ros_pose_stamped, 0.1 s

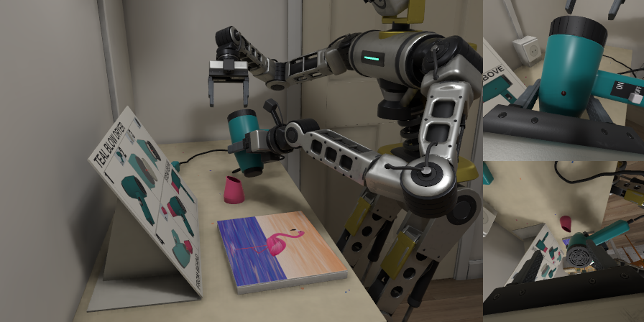R 458 -160 1032, 12 58 -81, -99 12 -6, 84. L 441 -11 934, 45 -81 -38, -89 -39 -24, 77. Base. Camera 631 991 1248, -16 -93 -32, -98 19 -4
right_pose: {position: {x: 0.4577, y: -0.1603, z: 1.0323}, orientation: {x: -0.639, y: 0.704, z: 0.185, w: 0.250}}
right_gripper: {position: 0.0844}
left_pose: {position: {x: 0.4415, y: -0.0110, z: 0.9340}, orientation: {x: 0.655, y: -0.510, z: 0.515, w: 0.215}}
left_gripper: {position: 0.0767}
base: {forward: 0.0000, left: 0.0000, turn_left: 0.000}

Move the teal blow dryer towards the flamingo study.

right_pose: {position: {x: 0.4656, y: -0.1531, z: 1.0182}, orientation: {x: -0.724, y: 0.615, z: 0.133, w: 0.283}}
left_pose: {position: {x: 0.4299, y: 0.0443, z: 0.9365}, orientation: {x: 0.681, y: -0.495, z: 0.485, w: 0.234}}
left_gripper: {position: 0.0665}
base: {forward: 0.0001, left: 0.0000, turn_left: 0.000}
